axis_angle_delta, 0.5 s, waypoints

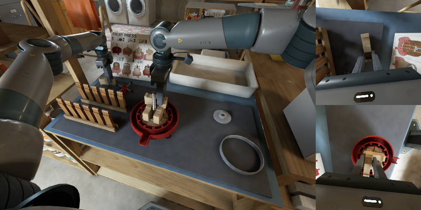R 547 133 176, 1 1 -100, -100 2 -1, 35. L 751 538 57, 0 0 -100, 98 18 0, 25. Base. Head 17 46. Camera 135 26 582, 66 20 -72, 29 -96 0

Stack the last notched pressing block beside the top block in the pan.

right position: 1.7 -5.3 3.3; rotation: -0.17 -0.98 -0.14 0.1
left position: -6.6 -4.7 9.5; rotation: 0.06 -0.09 -0.99 1.5; gripper: 0.1
base: 0.0 0.0 0.0
